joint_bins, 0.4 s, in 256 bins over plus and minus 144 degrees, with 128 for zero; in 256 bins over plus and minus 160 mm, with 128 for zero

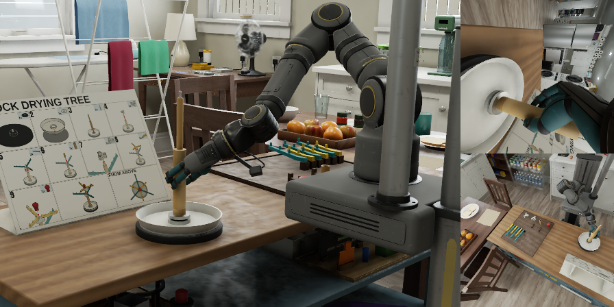R joints 26 54 67 139 19 -46 -123, 392 276 109, 74 -2 -68, 4 100 1, 22, tips 13 20 104, 18 55 106, 3 56 105. Torso joints 579. Base. Camera -724 1235 495, 69 -69 -21, -70 -71 2

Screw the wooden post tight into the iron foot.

106 137 128 110 154 94 138 23 128 128 128 128 128 128 128 128 128 127 128 128 128
